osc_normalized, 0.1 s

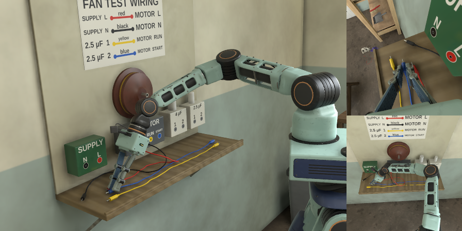R 656 135 28, 28 49 -83, 87 -50 0, 11. Camera 96 1273 588, 28 -92 -26, -96 -28 -5

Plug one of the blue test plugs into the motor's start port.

[-0.022, -0.045, 0.071, 0.000, -0.001, -0.086, 1.00]
